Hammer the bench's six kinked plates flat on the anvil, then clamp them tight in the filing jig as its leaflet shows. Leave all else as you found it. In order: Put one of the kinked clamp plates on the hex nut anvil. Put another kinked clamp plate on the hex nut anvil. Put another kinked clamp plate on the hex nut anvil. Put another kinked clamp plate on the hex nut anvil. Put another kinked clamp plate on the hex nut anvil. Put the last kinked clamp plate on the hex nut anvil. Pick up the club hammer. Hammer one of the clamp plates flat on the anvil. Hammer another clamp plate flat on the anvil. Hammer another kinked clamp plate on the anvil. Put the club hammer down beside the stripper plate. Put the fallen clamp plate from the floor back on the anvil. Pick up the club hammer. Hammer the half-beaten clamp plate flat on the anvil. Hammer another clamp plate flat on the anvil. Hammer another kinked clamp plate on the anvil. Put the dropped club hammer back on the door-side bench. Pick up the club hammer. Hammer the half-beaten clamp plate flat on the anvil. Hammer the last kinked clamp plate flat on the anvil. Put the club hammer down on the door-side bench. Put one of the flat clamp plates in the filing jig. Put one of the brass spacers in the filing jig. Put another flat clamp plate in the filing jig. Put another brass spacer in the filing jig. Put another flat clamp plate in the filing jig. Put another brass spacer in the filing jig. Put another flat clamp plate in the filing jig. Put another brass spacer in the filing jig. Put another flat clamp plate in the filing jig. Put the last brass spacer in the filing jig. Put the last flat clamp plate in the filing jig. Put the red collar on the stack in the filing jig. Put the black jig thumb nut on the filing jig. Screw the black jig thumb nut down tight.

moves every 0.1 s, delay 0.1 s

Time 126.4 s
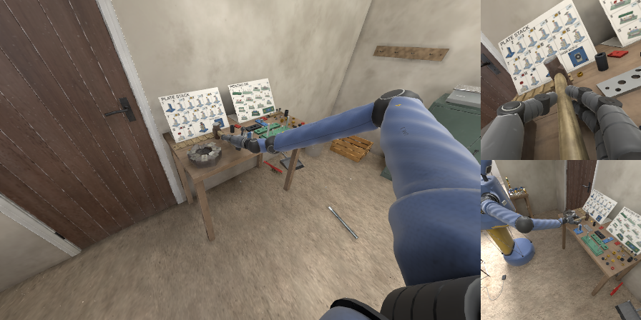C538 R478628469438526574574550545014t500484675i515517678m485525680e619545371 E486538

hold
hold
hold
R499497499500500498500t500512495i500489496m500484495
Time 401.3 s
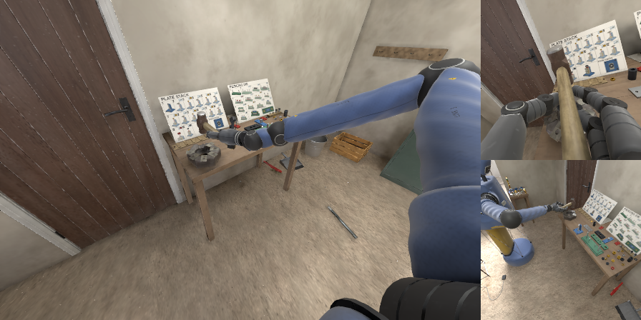C538 R468596433432529568573538557003t500490673i515528680m485504674e628523362 E486538

R508500557500506500500e489503508
R508501558500505500500e487505509
R508503558500505500500e486507510
R507513551501505500500e485514512
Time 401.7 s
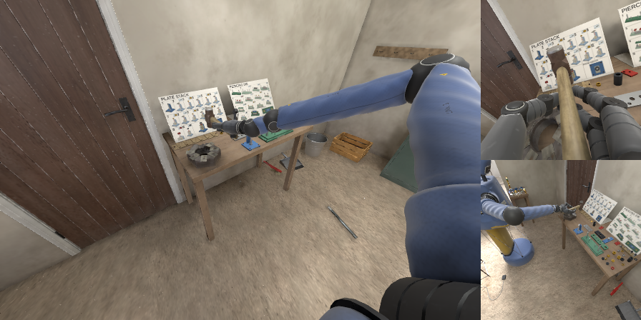C538 R471599454437534570577538551003t500490673i515528680m485504674e622522365 E486538

R506526541e485523514
R503540526503502501500e487532514
R502547511e491537512
R500545501e493536510
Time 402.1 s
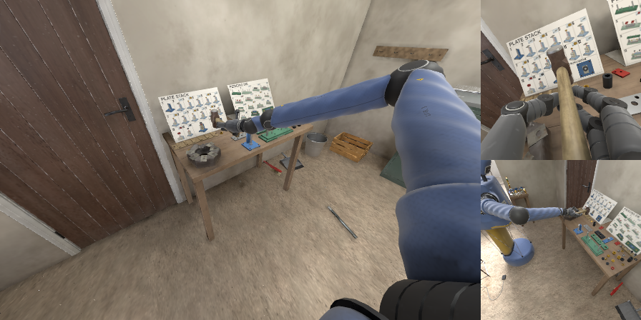C538 R474616470441537572580538546003t500490673i515528680m485504674e616530370 E486538

R500536497e494531508
R499525497e495526506
R499518497e498522504
R499510498e498517503
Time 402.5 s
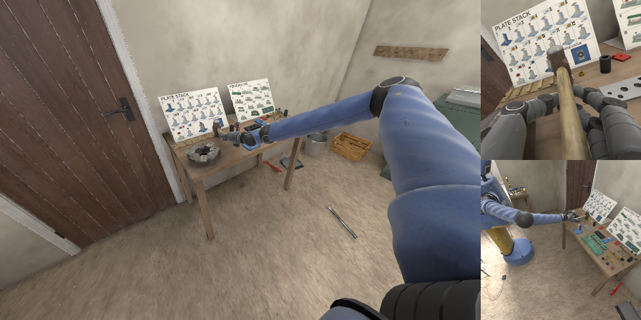C538 R474630470441537572580538546003t500490673i515528680m485504674e613538373 E486538

Re499512502
R499497498e500509501
Re500509501
Re500508501
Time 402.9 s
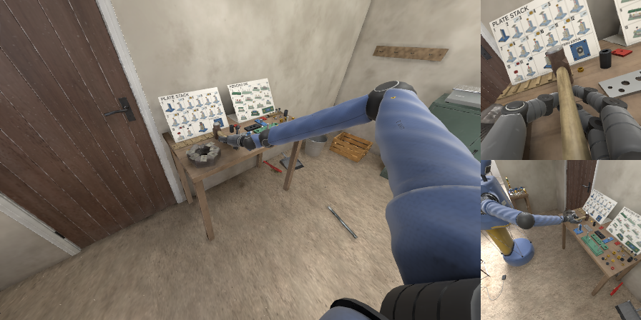C538 R474631470441536572580538546003t500490673i515528680m485504674e613539373 E486538

Re500508501
Re502508500
R499499499500500499500t500509496i500484496m500496498e502509500
Rt500501500i500499500m500499500e502508500
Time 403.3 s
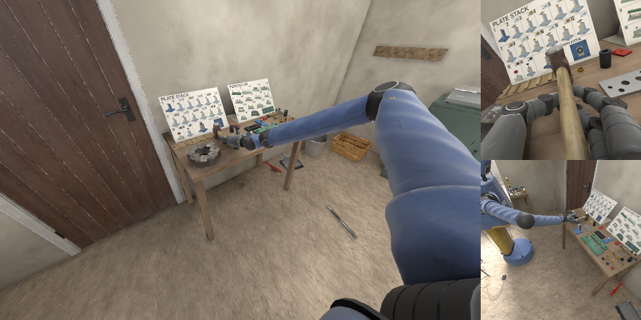C538 R474631470441536572580538546003t500490673i515528680m485504674e613539373 E486538

Rt500499500i500501500m500502500
Rt500497500i500502500m500503500
Rt500496500i500503500m500504500
Rt500489501i500505499m500515502
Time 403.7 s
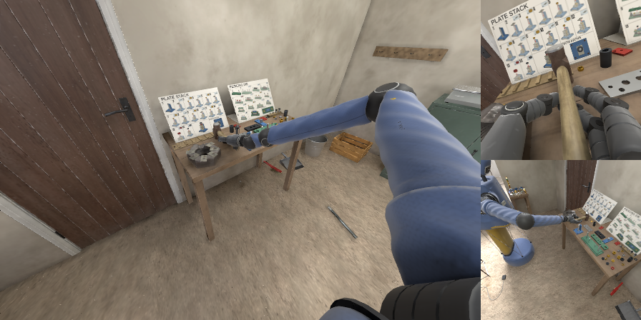C538 R474631470441538572580538546008t500488674i515532681m485506675e613540373 E486538

Rt500480502i500511497m500522502
Rt500480502i500508498m500528502
Ri500502498m500530500
Rt500493501i500496499m500513501
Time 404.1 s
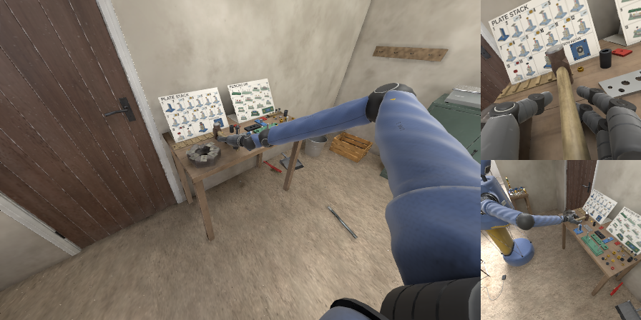C538 R474631471441537572580537546045t500468676i515540679m485531677e613541373 E486538

Rm500501501
Ri500497500m500494501
hold
hold
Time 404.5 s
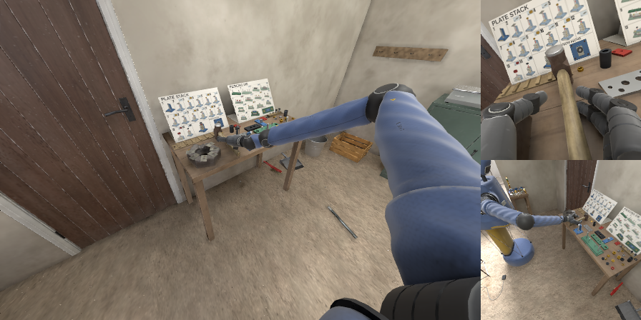C538 R474631471441537572580537546050t500464677i515536678m485537678e613541373 E486538

hold
hold
hold
Rm500499500
hold
Rm500498500
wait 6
R505501495503499501500t500502500i500498500m500498500
R511505492505498502500t500509498i500493499m500493499
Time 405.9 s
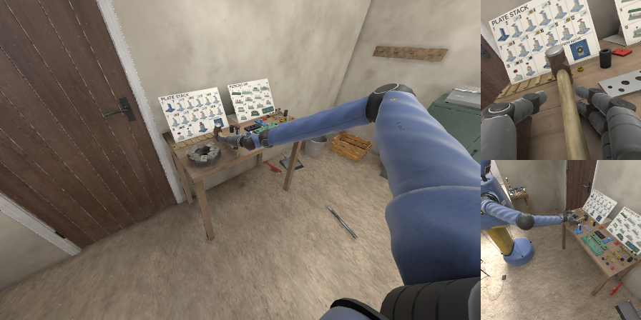C538 R474631470441536572580537547049t500464677i515535678m485535678e614542373 E486538

R513506492505499502500t500517495i500487497m500487497
R509504494504499501500t500520494i500484496m500484496
R503502496t500494502i500503501m500503501
R501500498t500487504m500509502
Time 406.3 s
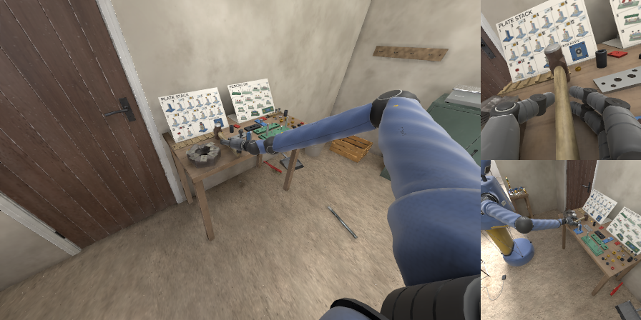C538 R478634468439531573579536550029t500475674i515526676m485526677e618545372 E486538

R500499499501500500500t500485504m500511502
Rt500494501m500504501
Rt500499500
Rt500505500i500496500m500496500
